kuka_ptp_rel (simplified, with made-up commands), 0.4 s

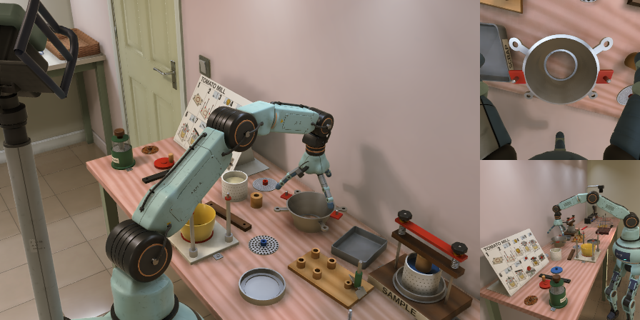R joints 53 47 59 6 69 -72, 382 -515 126, 0 0 -100, 96 30 0, 142, tips 0 -109 127, 95 54 129, -95 55 129. Torso joints 293. Base. Camera -1004 -138 1043, 87 -9 -49, -11 -99 0

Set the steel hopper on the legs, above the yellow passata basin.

PTP_REL {A1 -0.34, A2 1.60, A3 0.48, A4 0.06, A5 -2.11, A6 0.12}
SET_thumb({thumb_x 0.0, thumb_y 7.0, thumb_z 5.5})
SET_index({index_x -6.2, index_y -2.9, index_z 3.4})
SET_middle({middle_x 7.0, middle_y -4.4, middle_z 5.0})
